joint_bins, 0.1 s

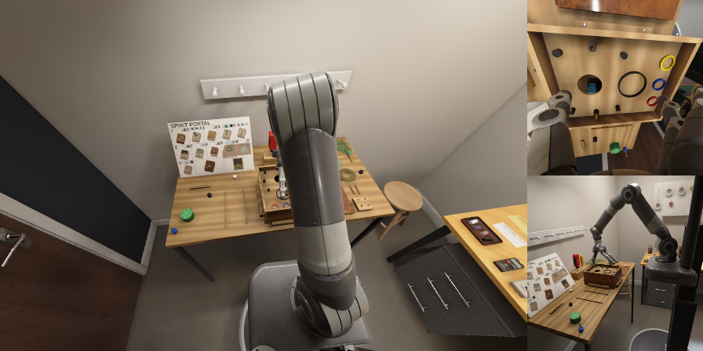R joints -21 31 -29 105 4 71 137, 542 14 154, -17 12 -98, -98 -7 17, 152, tips 0 -89 177, 30 125 157, 0 87 179, -30 125 157. Torso joints 858. Base. Head -5 50. Camera 16 150 822, 63 -6 -77, -9 -100 0

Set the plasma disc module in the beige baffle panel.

128 128 128 128 128 128 128 254 128 128 128 128 128 128 128 128 128 128 128 128 128 128 128 128 128 128
